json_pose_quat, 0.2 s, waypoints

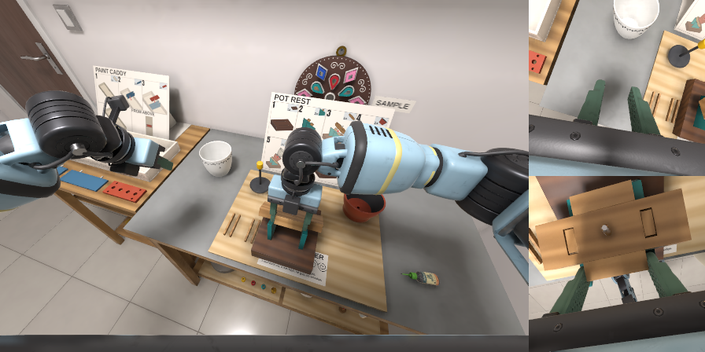R 437 -63 902, -13 4 -99, -30 -95 0, 71. L 527 254 1014, 52 -10 -85, -19 -98 0, 31. Base. Head 0 47. Camera 179 0 1344, 68 0 -73, 0 -100 0
{"right": {"position": [0.437, -0.063, 0.902], "rotation": [0.011, -0.986, 0.153, 0.067], "gripper": 0.071}, "left": {"position": [0.527, 0.254, 1.014], "rotation": [0.026, 0.957, -0.091, 0.275], "gripper": 0.031}, "base": [0.000, 0.000, 0.000], "head": [0.000, 0.819]}

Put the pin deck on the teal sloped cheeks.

{"right": {"rotation": [0.011, -0.986, 0.153, 0.066], "gripper": 0.092}, "left": {"position": [0.526, 0.254, 1.015]}}
